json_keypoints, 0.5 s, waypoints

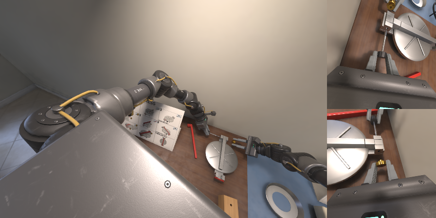R 618 -154 48, 9 75 -66, 90 22 38, 27. L 576 21 48, -1 -64 -77, -95 -23 21, 25. Base. Camera 110 47 748, 49 38 -78, 62 -79 0
{"right": {"points": [607.6, -243.9, 126.4, 597.1, -159.1, 39.0, 639.1, -148.7, 56.5]}, "left": {"points": [577.0, 97.7, 140.5, 554.5, 15.9, 52.8, 596.9, 26.3, 43.5]}, "base": [0.0, 0.0, 0.000]}

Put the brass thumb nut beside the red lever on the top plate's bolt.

{"right": {"points": [607.2, -242.5, 126.2, 608.4, -154.7, 43.7, 626.8, -150.2, 51.3]}, "left": {"points": [576.5, 98.2, 141.3, 565.7, 19.3, 50.9, 584.7, 24.0, 46.8]}, "base": [0.0, 0.0, 0.001]}
